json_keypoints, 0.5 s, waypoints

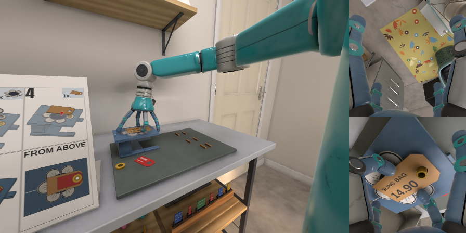R 554 -296 902, 4 16 -99, -96 26 0, 43, tips 0 -29 111, 75 0 122, 0 27 112, -76 0 122. L 335 278 1127, 0 -1 -100, 0 -100 1, 126, tips 0 73 123, 73 0 123, 0 -73 123, -73 0 123. Base. Head -46 13. Camera 142 -67 1057, 68 -70 -22, -71 -70 0
{"right": {"points": [549.3, -314.5, 1020.1, 584.6, -304.2, 901.6, 523.9, -287.5, 901.7], "thumb": [0.0, -29.3, 111.4], "index": [74.9, 0.0, 121.9], "middle": [0.0, 27.0, 112.1], "ring": [-76.3, 0.0, 121.7]}, "left": {"points": [335.5, 279.0, 1246.6, 335.4, 205.1, 1127.1, 335.3, 351.2, 1126.0], "thumb": [0.0, 72.7, 123.1], "index": [72.8, 0.0, 123.1], "middle": [0.0, -72.8, 123.1], "ring": [-72.8, 0.0, 123.1]}, "base": [0.0, 0.0, 0.000], "head": [-0.796, 0.225]}

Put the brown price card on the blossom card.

{"right": {"points": [548.7, -314.5, 1019.7, 589.7, -305.7, 901.2, 517.5, -285.9, 901.4], "thumb": [0.0, -32.6, 114.2], "index": [84.9, 0.0, 116.9], "middle": [0.0, 35.4, 115.1], "ring": [-85.9, 0.0, 115.8]}, "left": {"points": [335.4, 279.0, 1246.6, 335.3, 205.1, 1127.1, 335.3, 351.2, 1126.1]}}
